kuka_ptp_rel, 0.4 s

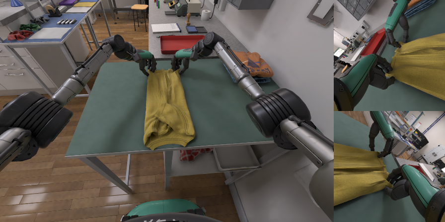R joints 66 15 -33 47 65 -62 -41, 703 -118 916, 11 12 -99, 66 73 17, 16, tips 15 35 123, 21 65 125, 4 66 125, -12 63 122, -27 65 109. L joints 71 9 -46 45 68 -55 -32, 701 26 920, 11 -13 -99, -65 74 -17, 20, tips 15 -32 123, 21 -66 125, 4 -67 125, -13 -64 121, -28 -66 110. Torso joints 266. Base. Head -5 45. Camera 124 -7 1314, 63 -6 -77, -9 -100 1

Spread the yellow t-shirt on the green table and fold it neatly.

R: PTP_REL {A1 0.13, A2 -0.23, A3 -0.02, A4 -0.45, A5 -0.01, A6 0.16, A7 -0.19}
R: GRIP(4.8)
R: SET_thumb({thumb_x 0.3, thumb_y 6.1, thumb_z -0.5})
R: SET_index({index_x 0.0, index_y -3.8, index_z -1.0})
R: SET_middle({middle_x 0.0, middle_y -2.7, middle_z -1.0})
R: SET_ring({ring_x 0.0, ring_y -2.7, ring_z 0.0})
R: SET_little({little_x -0.1, little_y -2.9, little_z 0.0})
L: PTP_REL {A1 0.07, A2 -0.18, A3 0.04, A4 -0.44, A5 0.08, A6 0.11, A7 -0.28}
L: GRIP(0.0)
L: SET_thumb({thumb_x -0.1, thumb_y -6.0, thumb_z -1.7})
L: SET_index({index_x 0.0, index_y 5.5, index_z -1.2})
L: SET_middle({middle_x 0.0, middle_y 3.3, middle_z -1.2})
L: SET_ring({ring_x 0.0, ring_y 3.9, ring_z 0.0})
L: SET_little({little_x 0.0, little_y 3.9, little_z 0.0})
